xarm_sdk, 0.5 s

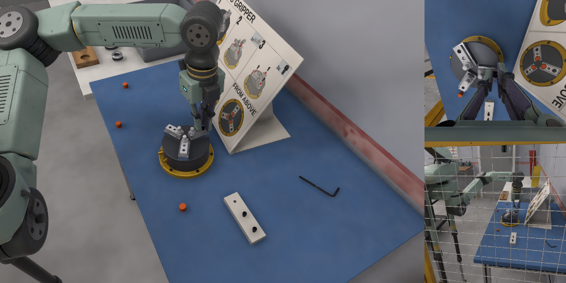R 646 108 103, 0 0 -100, 100 9 0, 8. Camera 419 -334 601, 33 57 -75, 88 -47 4
arm.set_servo_cartesian([646.5, 108.4, 102.7, 180.0, 0.1, 95.2])
arm.set_gripper_position(54)

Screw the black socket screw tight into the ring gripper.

arm.set_servo_cartesian([650.5, 107.7, 102.7, 180.2, 0.2, 61.0])
arm.set_gripper_position(0)
